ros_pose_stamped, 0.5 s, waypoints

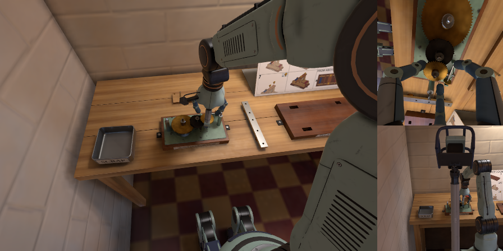R 411 81 81, 1 0 -100, 96 -29 0, 63, tips 0 -40 146, 34 20 147, -34 20 147. Base. Camera 51 200 575, 55 -8 -83, -14 -99 0
pose: {position: {x: 0.4114, y: 0.0812, z: 0.0811}, orientation: {x: -0.803, y: -0.597, z: -0.004, w: 0.000}}
gripper: {position: 0.0634}
thumb: {thumb_x: 0.0000, thumb_y: -0.0396, thumb_z: 0.1464}
index: {index_x: 0.0343, index_y: 0.0199, index_z: 0.1466}
middle: {middle_x: -0.0345, middle_y: 0.0200, middle_z: 0.1466}
base: {forward: 0.0000, left: 0.0000, turn_left: 0.000}

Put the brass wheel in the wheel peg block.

pose: {position: {x: 0.4117, y: 0.0811, z: 0.0812}, orientation: {x: -0.802, y: -0.597, z: -0.003, w: 0.001}}
gripper: {position: 0.0528}
thumb: {thumb_x: 0.0000, thumb_y: -0.0406, thumb_z: 0.1464}
index: {index_x: 0.0259, index_y: 0.0154, index_z: 0.1466}
middle: {middle_x: -0.0271, middle_y: 0.0157, middle_z: 0.1466}
base: {forward: 0.0001, left: 0.0001, turn_left: 0.000}
